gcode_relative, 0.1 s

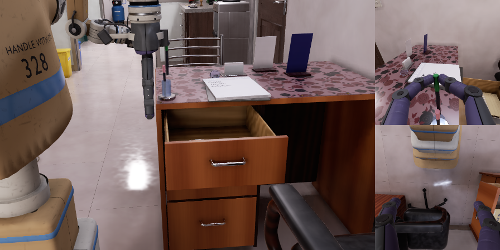R 283 25 373, 0 0 -100, 0 100 0, 126, tips 0 -74 146, 0 74 147. L 330 678 385, 95 24 -22, 24 -97 0, 4, tips 0 8 145, 0 -12 146. Camera 303 -669 585, 7 93 -36, 100 -8 -2

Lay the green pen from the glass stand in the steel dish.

T2 G91 G1 X-0.2 Y-0.5 Z0.3 A0.0 B0.0 C0.0 S0.0
